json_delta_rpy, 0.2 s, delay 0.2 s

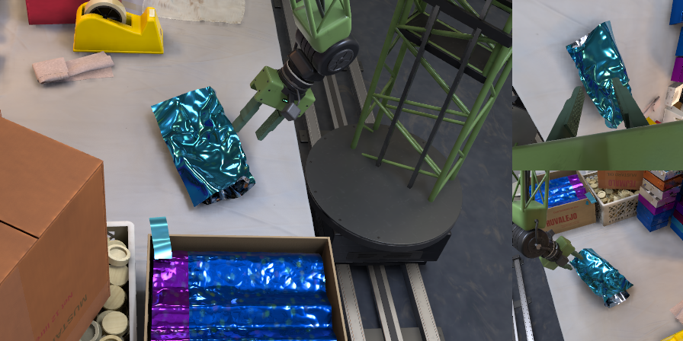R 659 -73 857, 42 -28 -86, 71 -49 50, 48. Base. Camera 1455 486 1821, -56 -37 -74, -65 75 13

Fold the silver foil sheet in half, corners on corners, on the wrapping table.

{"arm": {"position": {"x": -12.5, "y": -14.7, "z": -0.9}, "rotation": {"roll": 0.0, "pitch": 0.0, "yaw": 1.0}, "grip": 0.66}}
